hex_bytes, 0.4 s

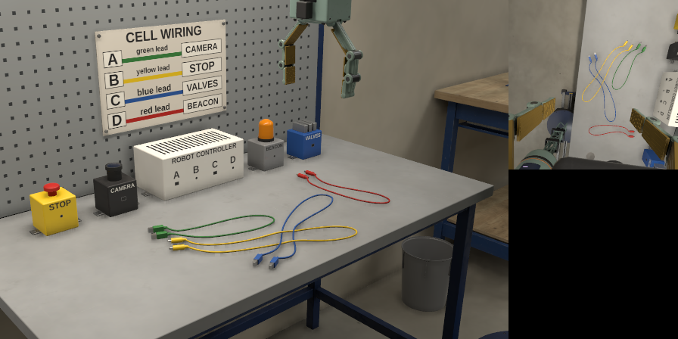R 148 331 1458, 0 100 0, -66 0 75, 176. Base. Camera 711, 0 34 94, 100 0 0

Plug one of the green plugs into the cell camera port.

800800800800800800000865800800
